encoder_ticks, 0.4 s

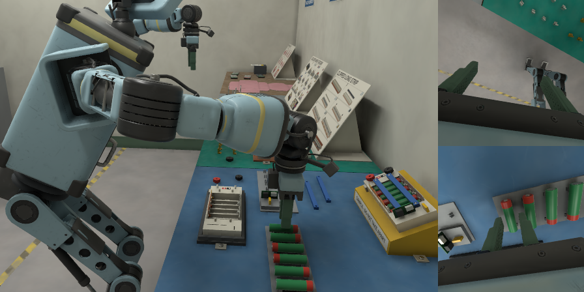R joints 130 71 -113 96 93 -77 37, 489 -459 840, -1 1 -100, -23 -97 -1, 28. L joints 34 106 16 115 114 -101 29, 365 446 1071, 0 0 -100, 0 -100 0, 110. Torso joints 374. Base. Camera 220 -1155 1257, 16 93 -32, 99 -16 2
3522,2854,768,3141,3103,1172,2471,28,2434,3260,2231,3360,3347,900,2381,110,374,0,0,2048

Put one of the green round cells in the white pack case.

3513,2854,767,3144,3096,1184,2474,28,2434,3260,2231,3360,3347,900,2381,110,375,0,0,2048
